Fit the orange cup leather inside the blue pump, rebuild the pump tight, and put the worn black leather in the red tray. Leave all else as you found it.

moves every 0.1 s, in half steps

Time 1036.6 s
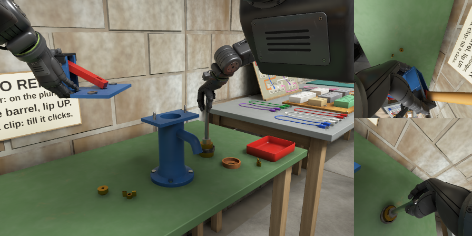C516 R524561485500600500453500588014t513526604i520553605m506553605r492533555l482533550e608490472 L429520415514507599490401508081t513510603i519405602m504406605r491404600l476418589e448478304

Rt500504500i500496500m500495500
Rt500499500i500496500m499500500
Rt500501499i499500500m500499499
R504498498t500509497i499498499m499495497r499501499 Lr500522505
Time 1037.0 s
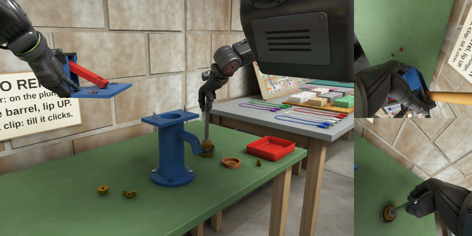C516 R525562485500600500454500589012t513527604i519550605m505552605r492533555l482533550e607491472 L430519415514507599491401508081t513510603i519405602m504406605r491404600l476418589e448478304

Rt501517494i499495497m500491496r500500498l501500498
Rt501514496i500495498m500492497r500500497
hold
Ri500498499r500500498l500500498
R503496501r500500498
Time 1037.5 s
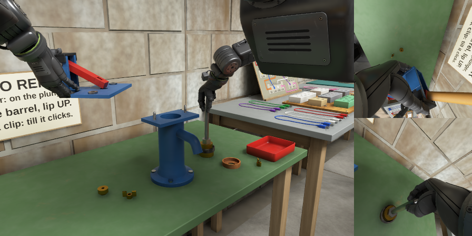C516 R525562485500600500454500589008t514529604i520548604m506552605r492533552l482533547e607491472 L430519415514507599491401508081t513510603i519405602m504406605r491404600l476418589e448478304

Rr500500498l500500498
hold
Rr500500498l500501498
hold
hold
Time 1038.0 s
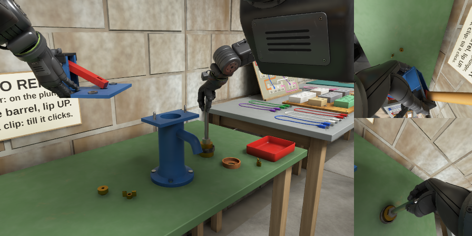C516 R524561486500600500454500589008t514529604i520548604m506552605r492534549l482535544e607491472 L430519415514507599491401508081t513510603i519405602m504406605r491404600l476418589e448478304

Rr500501499l500501499
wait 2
Rr499501499l500500499
hold
Lr499522505
R504498498500480500500
R504498498500436500500e531476502
R506498498500398500500i499498500m499491496r500501499
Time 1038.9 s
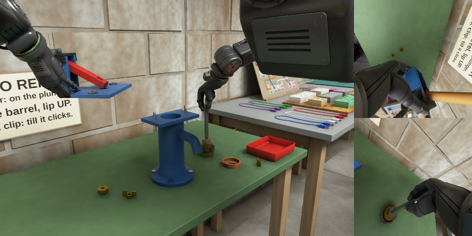C516 R524562485501600500443501582008t514529604i520548604m506551605r491535548l482535543e609490472 L430519415514507599491401508081t513510603i519405602m504406605r491404600l476418589e448478304

R507498497500380500500t499513495i499497499e526448505
R507498497499380503500t498514494i499496499m499491496e500434506
R504496500500394504500t498516493i499495498m500490495r500501500e477430507
R500494506502412504500t498517493e482474503
